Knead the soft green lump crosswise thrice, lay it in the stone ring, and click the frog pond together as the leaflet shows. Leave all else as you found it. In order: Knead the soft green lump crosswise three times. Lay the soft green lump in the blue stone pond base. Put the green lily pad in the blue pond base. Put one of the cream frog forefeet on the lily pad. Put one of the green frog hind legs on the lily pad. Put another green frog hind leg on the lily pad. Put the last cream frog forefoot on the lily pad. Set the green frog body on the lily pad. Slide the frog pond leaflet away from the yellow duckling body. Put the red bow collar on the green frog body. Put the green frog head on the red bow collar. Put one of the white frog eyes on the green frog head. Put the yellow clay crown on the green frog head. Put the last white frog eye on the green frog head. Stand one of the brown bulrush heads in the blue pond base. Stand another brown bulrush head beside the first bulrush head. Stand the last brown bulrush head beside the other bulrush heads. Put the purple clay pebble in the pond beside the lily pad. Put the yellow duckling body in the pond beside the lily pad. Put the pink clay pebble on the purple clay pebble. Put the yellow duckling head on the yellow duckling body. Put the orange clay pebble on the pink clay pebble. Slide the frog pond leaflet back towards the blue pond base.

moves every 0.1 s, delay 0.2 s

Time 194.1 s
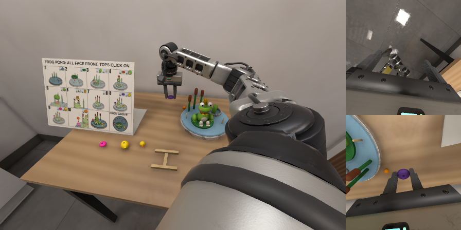C540 R501584388504600506403502526032e559543346 L387573220500600500487500599110e402528150 E447539

R519497478502531497500
R518497476502530497500
R517496475503530497500
R516496474503530497500
R514498474504530497500
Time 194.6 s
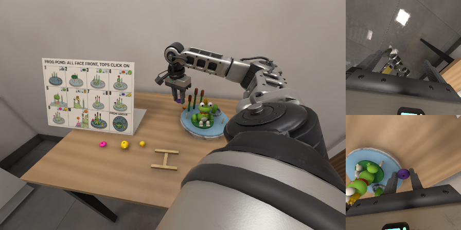C540 R511582375513599506433504575032e570537342 L387573220500600500487500599110e402528150 E447539

R512500477504526498500
R509503481503520498500
R506507486502514498500
R504509491501509499500
R502506496
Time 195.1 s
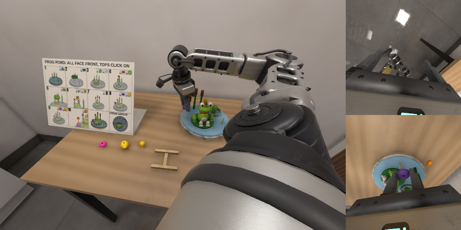C540 R517583363520598506471500596032e575532339 L387573220500600500487500599110e402528150 E447539

R500502499500501500500
R500500500
hold
hold
R500502500
R500504501500500501500
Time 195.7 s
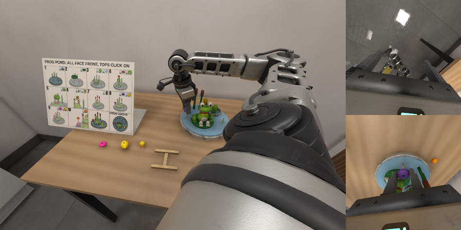C540 R518584362520598505474500597032e576531338 L387573220500600500487500599110e402528150 E447539

R500506501
R500505500
R500505500
R500505500
R500505500
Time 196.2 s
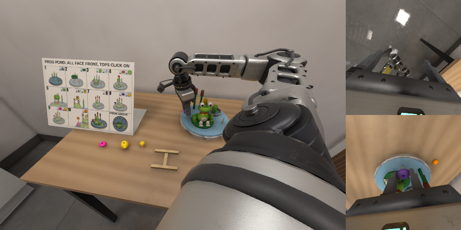C540 R518587363519598505474500597032e576531338 L387573220500600500487500599110e402528150 E447539

R500505500
hold
hold
hold
R500505500
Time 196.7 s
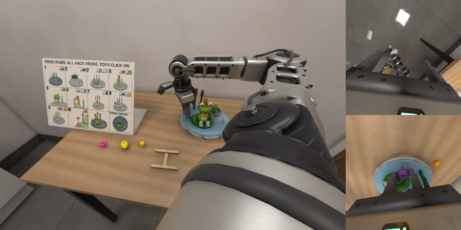C540 R518589363519598505474500597032e576531338 L387573220500600500487500599110e402528150 E447539

R500510500
R500513500
R500512500
R500509500
R500507500
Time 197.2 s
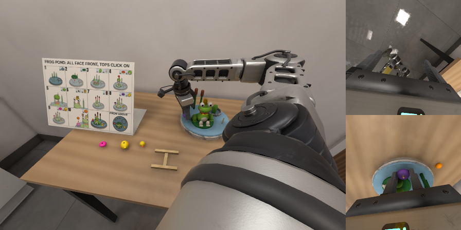C540 R518594363519598505474500597032e576532338 L387573220500600500487500599110e402528150 E447539

hold
hold
hold
R500500500500500500515
R500500500500500500508
hold
